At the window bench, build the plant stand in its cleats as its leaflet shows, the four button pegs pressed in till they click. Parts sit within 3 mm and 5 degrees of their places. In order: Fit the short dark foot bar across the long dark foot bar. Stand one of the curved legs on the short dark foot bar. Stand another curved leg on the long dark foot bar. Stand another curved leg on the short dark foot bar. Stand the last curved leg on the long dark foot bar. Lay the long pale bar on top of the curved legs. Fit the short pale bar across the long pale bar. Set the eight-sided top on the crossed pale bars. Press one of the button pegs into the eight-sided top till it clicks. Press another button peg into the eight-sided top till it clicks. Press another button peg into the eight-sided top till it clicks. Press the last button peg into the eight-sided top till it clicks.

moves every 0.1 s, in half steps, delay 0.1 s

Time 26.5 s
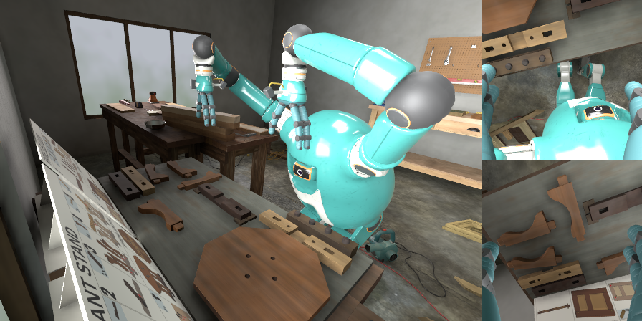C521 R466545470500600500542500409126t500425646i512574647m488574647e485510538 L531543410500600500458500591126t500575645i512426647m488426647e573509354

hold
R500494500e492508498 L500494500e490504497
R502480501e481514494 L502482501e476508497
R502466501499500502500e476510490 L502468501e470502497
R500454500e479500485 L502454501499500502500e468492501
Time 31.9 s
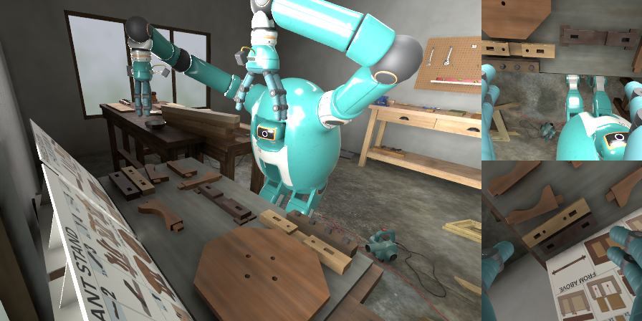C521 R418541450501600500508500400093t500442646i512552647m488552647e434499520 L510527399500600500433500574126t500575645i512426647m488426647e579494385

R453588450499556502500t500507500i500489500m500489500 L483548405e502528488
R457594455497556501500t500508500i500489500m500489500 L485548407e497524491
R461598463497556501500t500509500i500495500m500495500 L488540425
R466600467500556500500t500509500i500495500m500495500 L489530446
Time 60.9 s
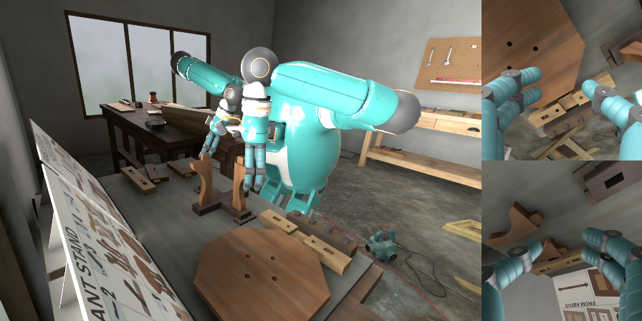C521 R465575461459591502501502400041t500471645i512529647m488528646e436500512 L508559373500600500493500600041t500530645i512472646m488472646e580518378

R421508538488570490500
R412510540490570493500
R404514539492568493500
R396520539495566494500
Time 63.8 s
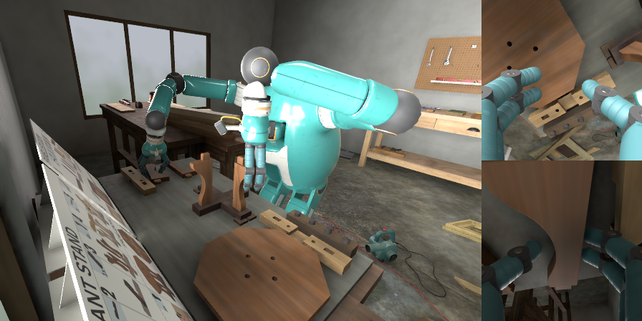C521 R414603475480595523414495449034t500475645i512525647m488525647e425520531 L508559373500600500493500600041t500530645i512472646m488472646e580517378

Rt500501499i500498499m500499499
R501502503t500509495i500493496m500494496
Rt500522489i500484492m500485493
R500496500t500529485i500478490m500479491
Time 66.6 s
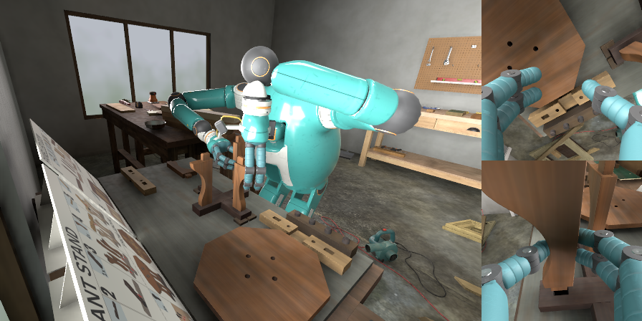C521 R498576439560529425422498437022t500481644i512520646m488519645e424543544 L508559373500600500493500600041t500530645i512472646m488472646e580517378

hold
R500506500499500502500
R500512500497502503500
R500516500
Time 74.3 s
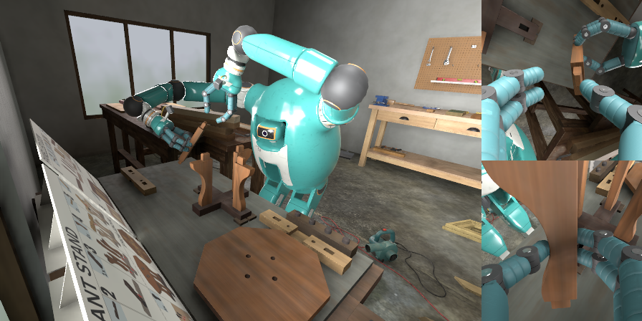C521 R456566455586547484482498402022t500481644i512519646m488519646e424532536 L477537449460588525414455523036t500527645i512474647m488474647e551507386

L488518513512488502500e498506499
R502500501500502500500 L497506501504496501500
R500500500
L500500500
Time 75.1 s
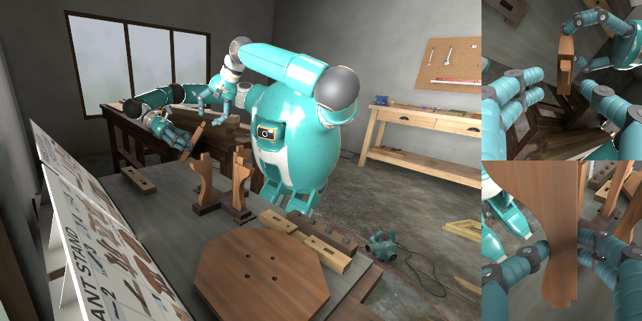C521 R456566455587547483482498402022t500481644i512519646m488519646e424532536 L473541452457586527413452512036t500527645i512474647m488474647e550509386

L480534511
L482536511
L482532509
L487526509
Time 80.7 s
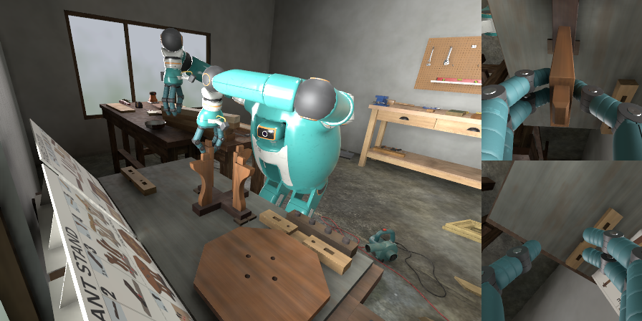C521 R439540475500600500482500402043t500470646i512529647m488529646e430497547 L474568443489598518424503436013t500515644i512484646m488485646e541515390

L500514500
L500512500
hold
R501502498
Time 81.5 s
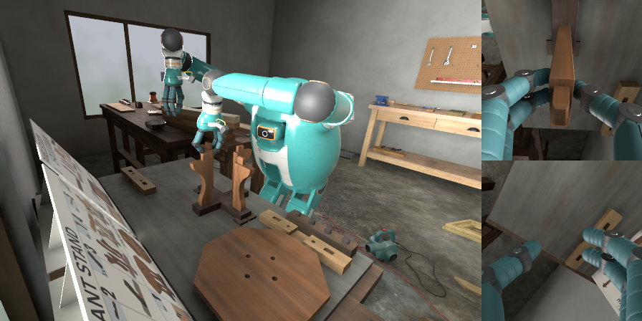C521 R439540475500600500482500402043t500470646i512529647m488529646e430497547 L473569443488598518424502436013t500515644i512484646m488485646e541516389

L501500498502502501500
L500504500
L500508500
L500512500
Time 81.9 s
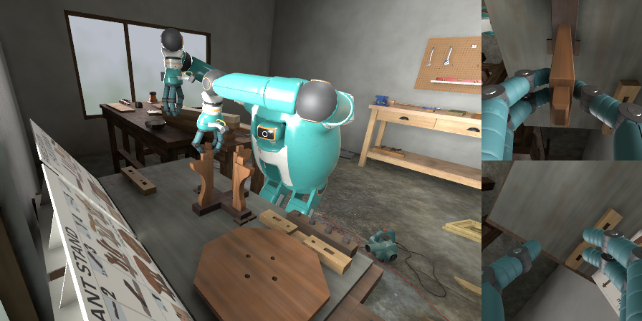C521 R439540475500600500482500402043t500470646i512529647m488529646e430497547 L473569443487597519423503436013t500515644i512484646m488485646e541515389

L501512498
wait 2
L503504499
L503498499
L501500498
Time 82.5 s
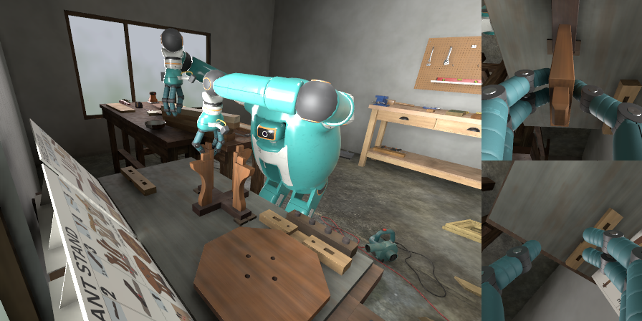C521 R439540475500600500482500402043t500470646i512529647m488529646e430497547 L474569443488597519423503436013t500515644i512485646m488485646e542515389

L500504500
L500510500
L500516500
L501516498
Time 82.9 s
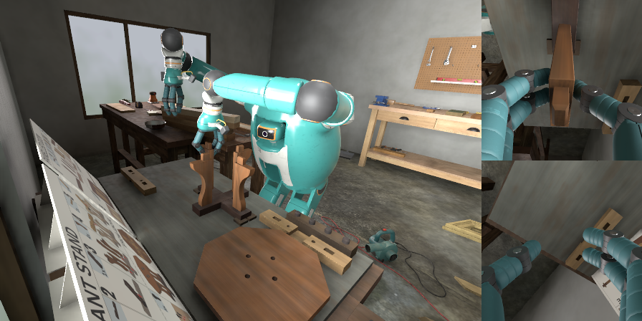C521 R439540475500600500482500402043t500470646i512529647m488529646e430497547 L473569443487597519423502436013t500515644i512484645m488485646e542515389

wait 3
Rt500496500i500504500m500504500 Lt500482492i500516494m500517493
Rt500493500i500507500m500507500 L501514498t500494498i500506498m500506498
Ri500506500 Lt500501500i500499500m500499500
L501512498t500502500i500498500m500498500
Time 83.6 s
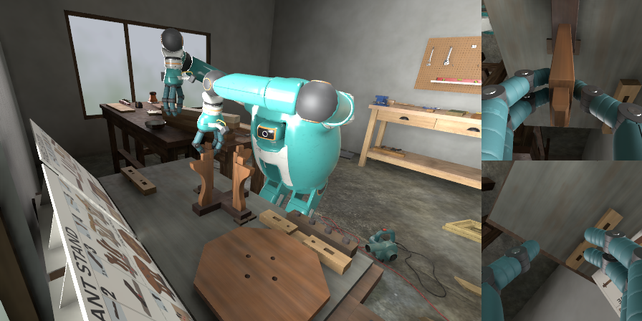C521 R439540475500600500482500402051t500465646i512533647m488533646e430497547 L473569443487597519423502436015t500516644i512484646m488484646e542516389

L501508498t500503500i500497500m500497500
L500496500t500504500i500496500m500496500
L502468501t500511500i500491500m500490500
R505498497500496500500 L502438501t500509501
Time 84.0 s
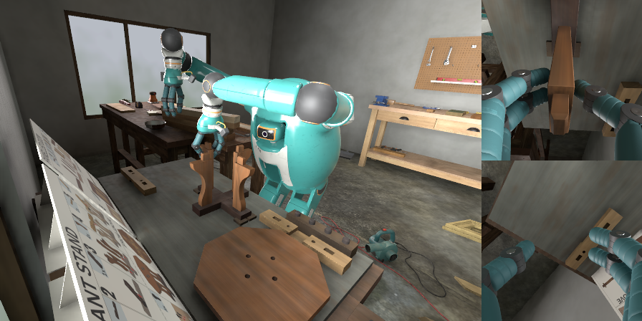C521 R439540474500600500482500402056t500463646i512536646m488536646e430497547 L474570443488597519423503436023t500520644i512480646m488480646e542515389

R527496479500480500500 L503422499t500507501
R553492458500462500500 L505420489498498499500i500497501
R574488437500446500500e511486424 L524434457495498496500
R588484425500438500500e519484405 L542450425493500496500
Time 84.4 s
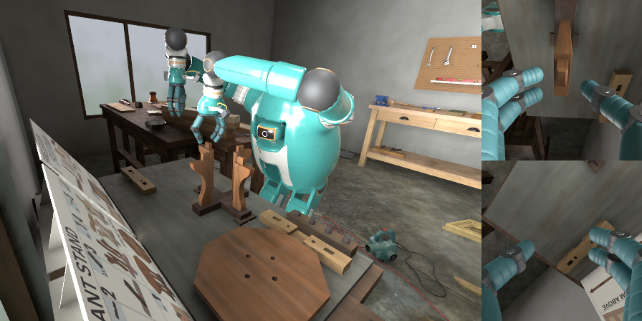C521 R447539468500600500503500400056t500463646i512536646m488536646e431495537 L475553441488598518424502436038t500528645i512473646m488472646e545507389

R593482422500436500500e526486401 L552470405493500496500
R595482423500436500500e536486398 L554488400493500496500
R595484423500436500500e544488398 L555502398494500494500
R593480422500436500500 L555504398493498496500
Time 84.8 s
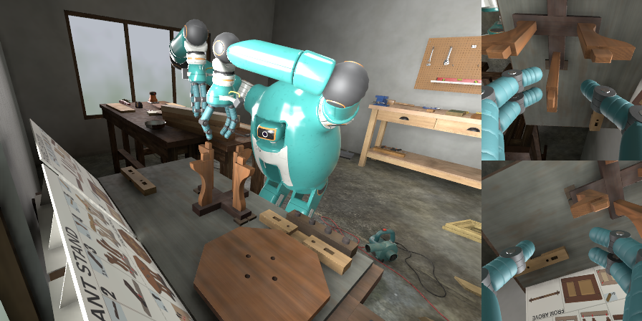C521 R468534451500600500550500413056t500463646i512536646m488536646e439492514 L487547420491599512424501435039t500528645i512472647m488472646e561505383

R593488422500438500500 L555514398493498496500
R596488421498438499500 L555516398493500496500
R595490423498436499500 L555516398495500496500
R595494423500434500500e588498418 L554518400495498496500
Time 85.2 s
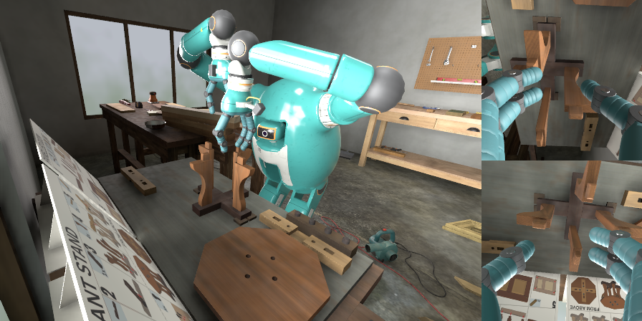C521 R489531434500600500585500447056t500463646i512536646m488536646e455492493 L499550397494600508424501435039t500528645i512472647m488472646e576508380

R596500421500434500500e596502425 L552520399493498496500
R596510421498432499500e601510431 L553522397493500496500
R591522423498430499500 L552524399493500496500e542506500
R585534428497428501500 L551524403493500496500e537502501
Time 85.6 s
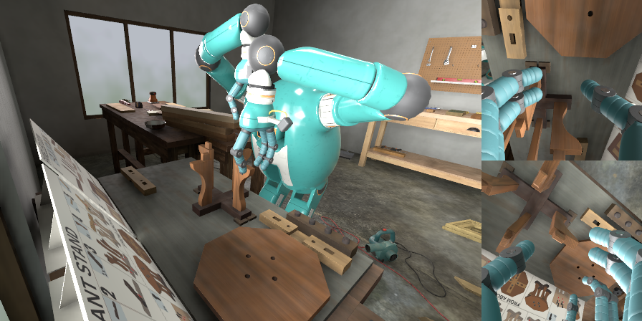C521 R510532416500600501600500496056t500463646i512536646m488536646e478494477 L512555374498600504425500434039t500528645i512472647m488472646e587510379

R576554438497426501500 L544520419
R562572450498428499500 L531516441496500499500
R538592466498434499500 L516510469
R519604481498442499500 L503502490
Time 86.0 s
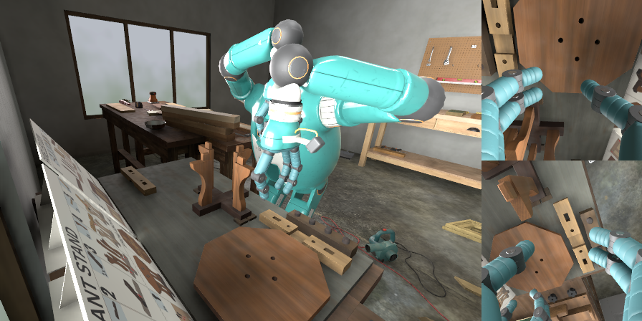C521 R526546404500600501588500548056t500463646i512536646m488536646e494504469 L521559358499600501425500434039t500528645i512472647m488472646e591511379

R507606492498464499500
R501602498e478548491
R500600500
R500598500
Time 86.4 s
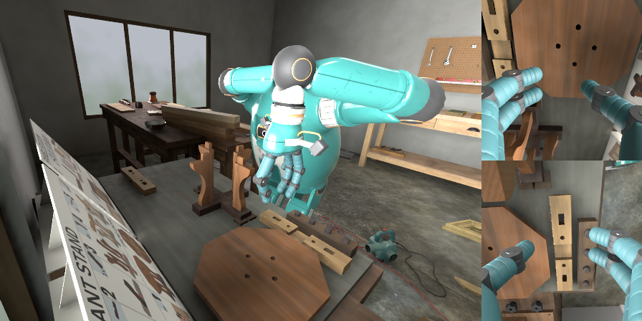C521 R527569402500600500575500566056t500463646i512536646m488536646e490516467 L520559358500600500425500434039t500528645i512472647m488472646e591511379

R500598500
R498590499
R500556500
hold
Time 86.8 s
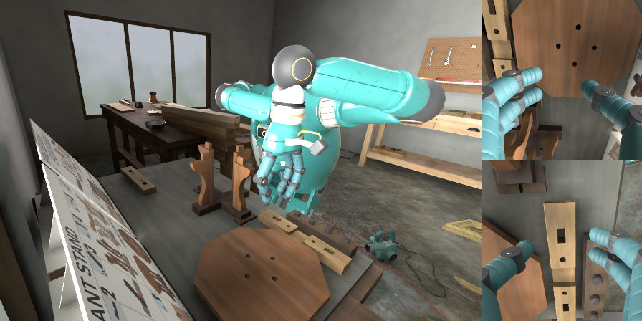C521 R527589402500600500575500566056t500463646i512536646m488536646e489527466 L520559358499600500425500434039t500528645i512472647m488472646e591511379

hold
hold
hold
hold
R497500501
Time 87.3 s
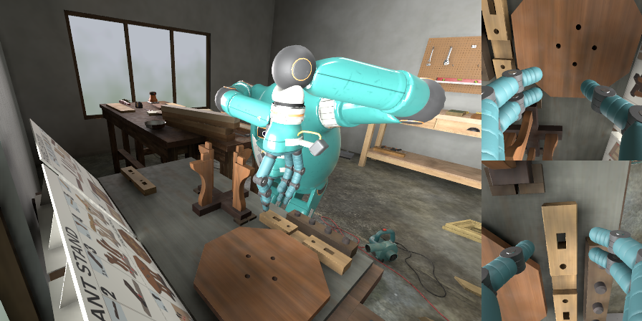C521 R527590402500600500575500566056t500463646i512536646m488536646e489527466 L520559358499600500425500434039t500528645i512472647m488472646e591511379

hold
hold
hold
R499524497502498501500
R497546497503498499500e512522495
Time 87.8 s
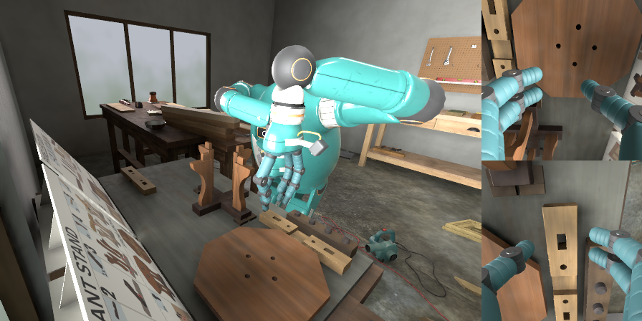C521 R527590402500600500575500566056t500463646i512536646m488536646e489528466 L520559358499600500425500434039t500528645i512472647m488472646e591511379

R498546499
R500534500
R500528500
R500522500
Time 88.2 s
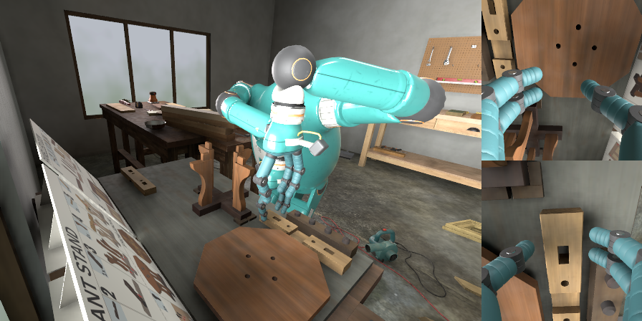C521 R527600402501600501575499566056t500463646i512536646m488536646e490532466 L520559358500600500425500434039t500528645i512472647m488472646e591511379

R500514500
hold
hold
hold
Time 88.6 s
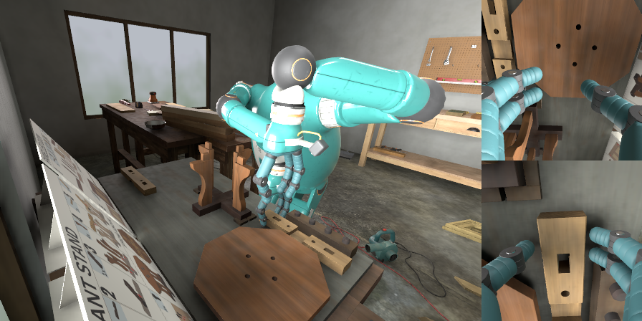C521 R527602402501600501575499566056t500463646i512536646m488536646e490533466 L520559358499600500425500434039t500528645i512472647m488472646e591511379

Rt500509500i500492500m500492500
Rt500504499i500498500m500498500
Rt500515496i500489498m500489498
Rt500505500i500495500m500495500
hold
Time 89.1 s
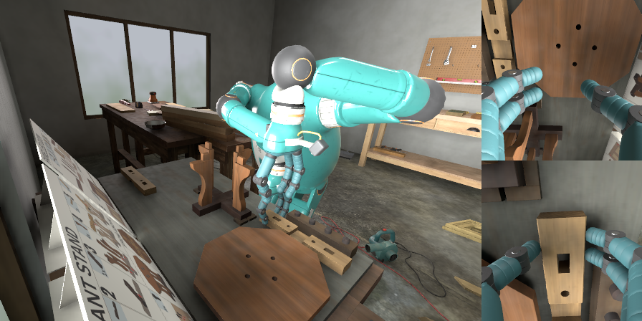C521 R527602402501600501575499566041t500472644i512530646m488530646e490533466 L520559358499600500425500434039t500528645i512472647m488472646e591511379

Rt500507499i500494499m500495499
Rt500521493i500484496m500485496
Rt500533485i500475492m500476492
R500478500t500533485i500475491m500475492 L512500487
R500436500t500533484i500472490m500473491 L532500466
R501406498t500532485 L551500443
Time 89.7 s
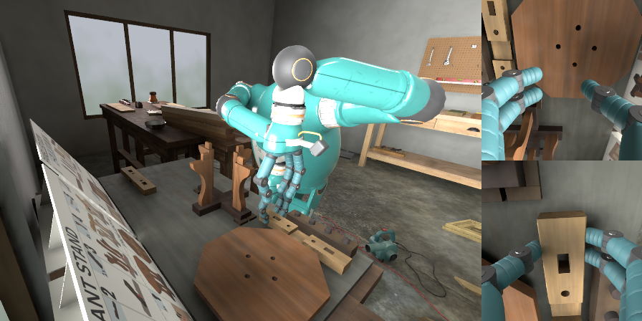C521 R527598402501600501575499566038t500474644i512528646m488529646e489530466 L522559356500600500425500434039t500528645i512472647m488472646e593511379

R502400501e500440500 L565500426
R502400501i500473491e503436503 L572500416
R500398500500500500500 L575500414
R500398500 L567500425
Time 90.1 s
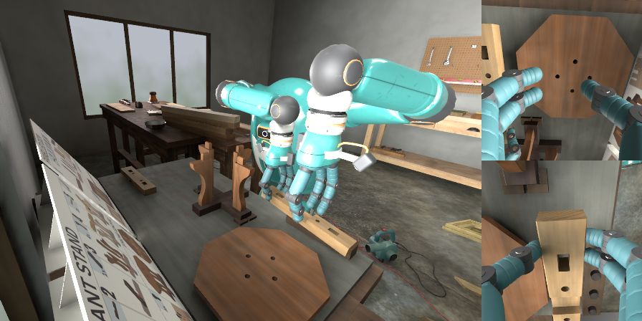C521 R527576402500600501575499566037t500474644i512528646m488528646e490517466 L537559339500600501425500434039t500528645i512472647m488472646e599512380

R499394502 L554500439
R488392511498500499500 L533500462
R470392522 L513500485
R450402539499500497500e442444530
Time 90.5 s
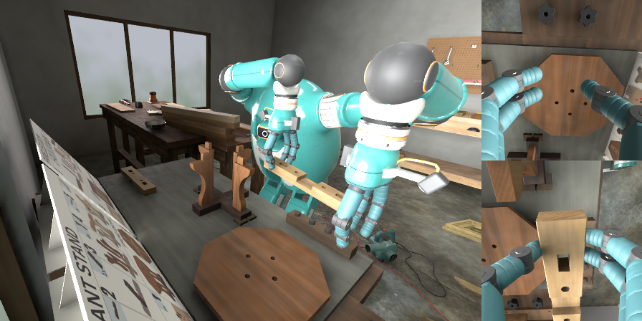C521 R525553404500600500575500566037t500474644i512528646m488528646e489505469 L548559328500600501425500434039t500528645i512472647m488472646e599512380

R433418555497500497500e411452544
R419440565e399468548
R409458570499502497500e394482557
R406476573e398476573
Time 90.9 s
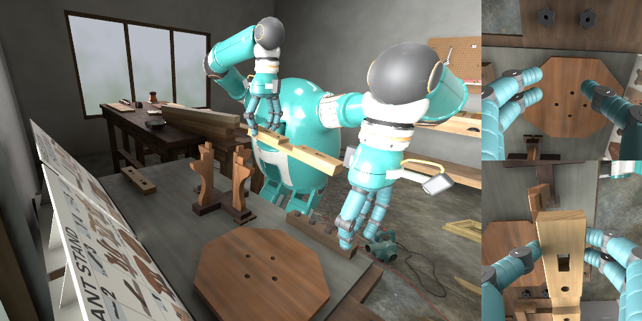C521 R509536416501600498575500566037t500474644i512528646m488528646e468497480 L547559328500600500425500434039t500528645i512472647m488472646e599512380

R403492577499500497500e400484580
R405504577e406502582
R404518575e409520583 Le501494503
R407532570499500497500e420528582
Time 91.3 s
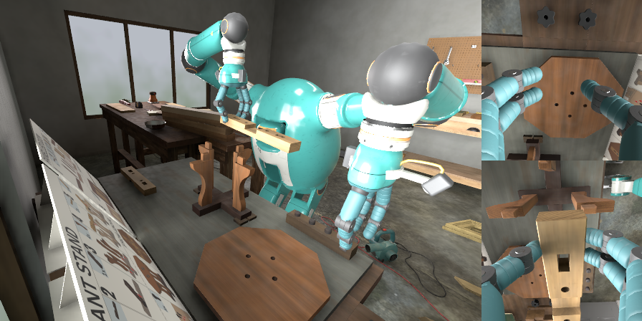C521 R488536433502600497575501566037t500474644i512528646m488528646e447497498 L547559328500600500425500434039t500528645i512472647m488472646e599512380

R415550566e428538584 Le500500500
R433560553501500498500e444544566
R467550525e470532535
R489540507501500498500e485524514
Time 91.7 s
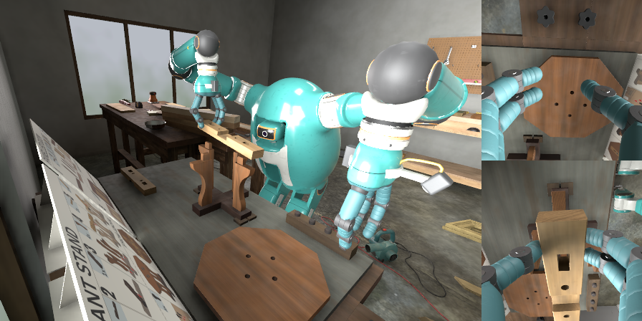C521 R471546445503600496575500566037t500474644i512528646m488528646e435505511 L547559328500600500425500434039t500528645i512472647m488472646e599512380

R500516500e494510506
R500502500e499498504
hold
hold
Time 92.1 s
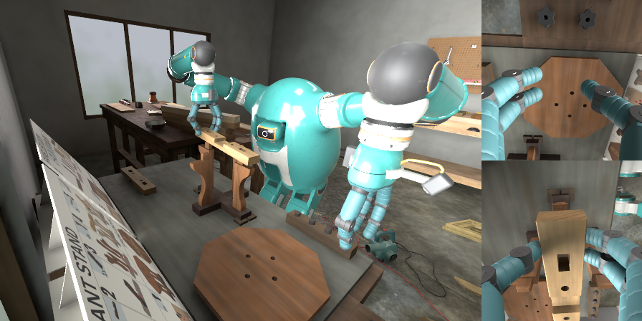C521 R471550446503600497575500566037t500474644i512528646m488528646e434506512 L547559328500600500425500434039t500528645i512472647m488472646e599512380

R498504499494500492500
R496512499488500484500
R496514501
R497512501
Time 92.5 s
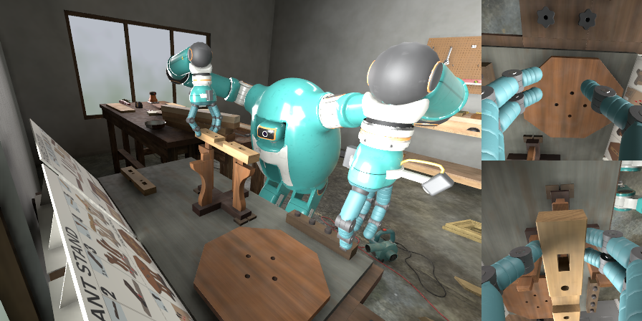C521 R471552446510599492575498566037t500474644i512528646m488528646e432509515 L547559328500600500425500434039t500528645i512472647m488472646e599512380

R503514499499500497500
R503516499
R500516500
R500516500
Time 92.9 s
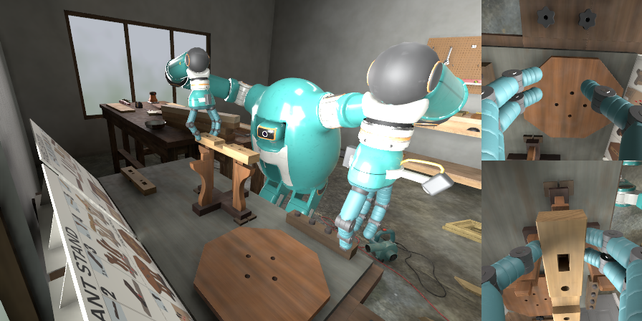C521 R471555446511599492575497566037t500474644i512528646m488528646e431511516 L547559328500600500425500434039t500528645i512472647m488472646e599512380

R500516500
R500514500
R500508500
hold
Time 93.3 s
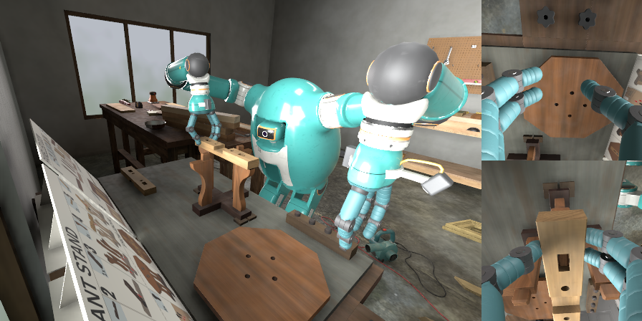C521 R471559446511599492575497566037t500474644i512528646m488528646e431513516 L547559328500600500425500434039t500528645i512472647m488472646e599512380

R500500500
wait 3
R500500500499500502500t500517494i500486497m500486496
Rt500499500i500499500m500499500
Rt500499500i500501500m500501500
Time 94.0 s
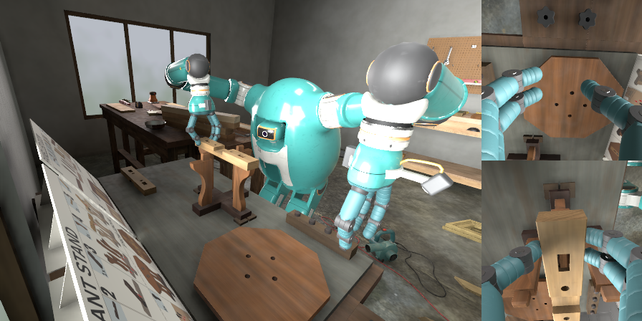C521 R471559446510599492575498566039t500473644i512529646m488529646e431513516 L547559328500600500425500434039t500528645i512472647m488472646e599512380

Rt500498500i500503500m500503500
R500498500t500498500i500504500m500504500
R500492500t500493500i500507500m500507500
R500466500t500492500m500505500
R491444501t500494501
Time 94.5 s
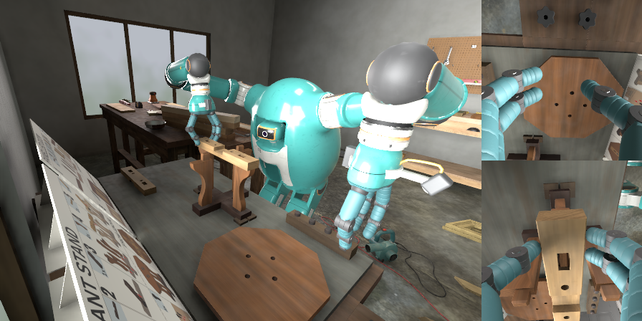C521 R471557446510599491575498566050t500467645i512534646m488534647e431511516 L547559328500600500425500434039t500528645i512472647m488472646e599512380

R456450514502500501500
R417474525503500503500e489486541
R397500529503500505500t500499500
R392518529503500505500
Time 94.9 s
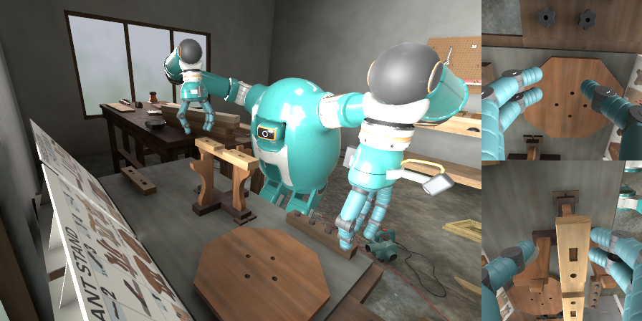C521 R458548449509599493575498566056t500463646i512537646m488536647e429508523 L547559328500600500425500434039t500528645i512472647m488472646e599512380

R394532530503500503500
R397534529503500503500
R397540529503500505500e489518534
R399544529503500505500e492514533
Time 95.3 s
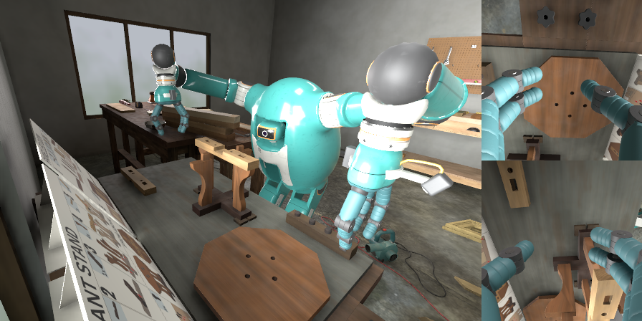C521 R435555456507600495575498566057t500462645i512537646m488536647e426514532 L547559328500600500425500434039t500528645i512472647m488472646e599512380

R401548528503500505500
R404552527
R408560526503502503500
R411568525503502505500
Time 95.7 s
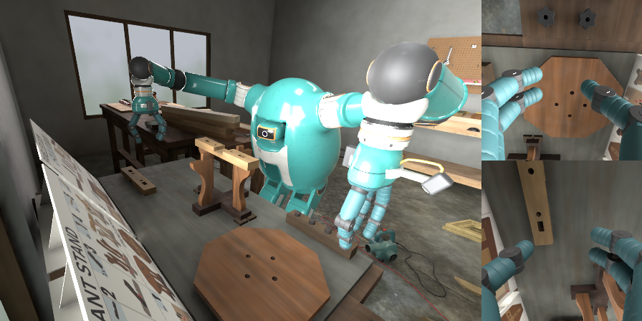C521 R413567462504600497575499566057t500462645i512537646m488536647e425519536 L547559328500600500425500434039t500528645i512472647m488472646e599512380

R420578521503500505500
R434582517503500505500
R459576510503500505500e499528496
R482558505e499518497
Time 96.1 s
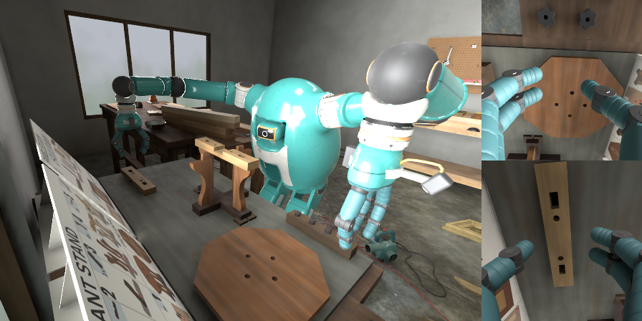C521 R397584467502600500576499566057t500462645i512537646m488536647e424527536 L547559328500600500425500434039t500528645i512472647m488472646e599512380

R493532502
hold
hold
hold
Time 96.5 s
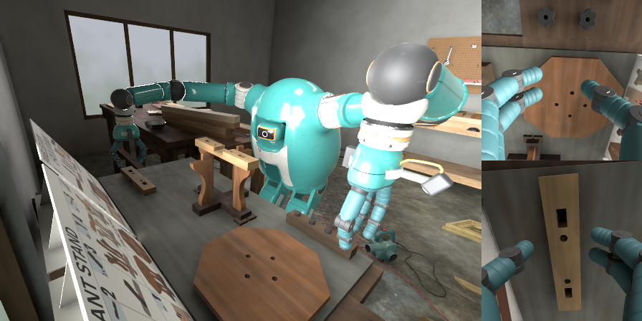C521 R395590467500600500575500566057t500462645i512537646m488536647e424528536 L547559328500600500425500434039t500528645i512472647m488472646e599512380

R502524501501496503500
R502546501501492503500
R502546501502494501500
R500532500
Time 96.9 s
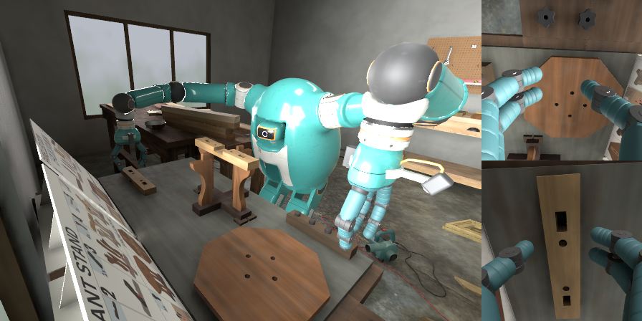C521 R395596467499600501573500568057t500462645i512537646m488536647e424531535 L547559328500600500425500434039t500528645i512472647m488472646e599512380

R500526500
R500524500
R500514500
R500504500
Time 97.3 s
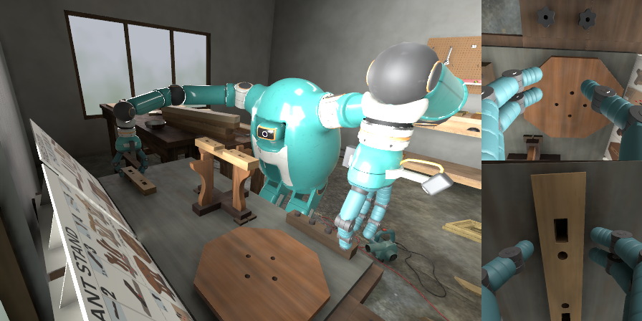C521 R396602467499600501573500569057t500462645i512537646m488536647e424534535 L547559328500600500425500434039t500528645i512472647m488472646e599512380

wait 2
Rt500508500i500492500m500492500
Rt500512500i500488500m500488500
Rt500512500
Rt500504499i500497500m500496499
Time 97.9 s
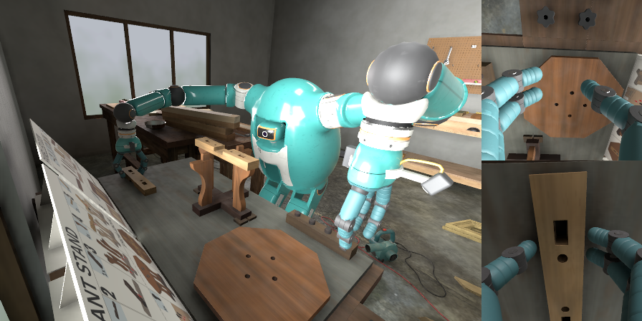C521 R396602467499600501573500569042t500470646i512529646m488529647e424534535 L547559328500600500425500434039t500528645i512472647m488472646e599512380

Rt500514496i500491498m500490497
Rt500527489i500481494m500480493
Rt500533485i500475491m500474491
hold
R500482500t500532486i500473491m500472490
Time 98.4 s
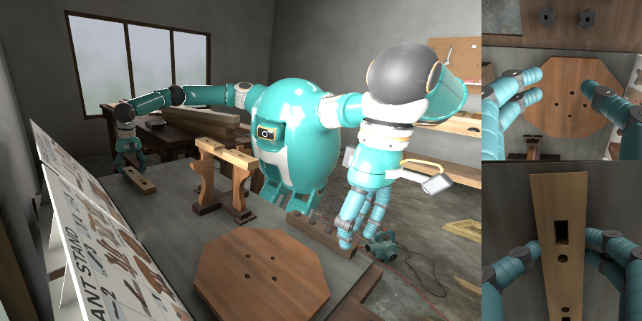C521 R395602467499600501573500569038t500473644i512528646m488528646e424534535 L547559328500600500425500434039t500528645i512472647m488472646e599512380

R500452500500502500500
R504420499499510502500
R514396496499524502500e501448504
R526386491498534499500e503442503
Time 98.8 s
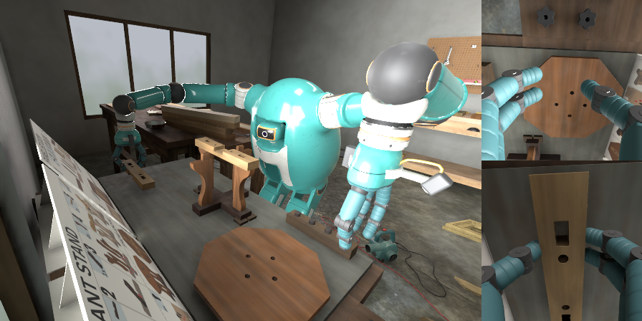C521 R396589467498600501577501564037t500473644i512528646m488528646e424526536 L547559328500600500425500434039t500528645i512472647m488472646e599512380

R539386489498536499500e504446499
R555396486498538499500e506452495
R567402479498538499500
R579412476498538499500
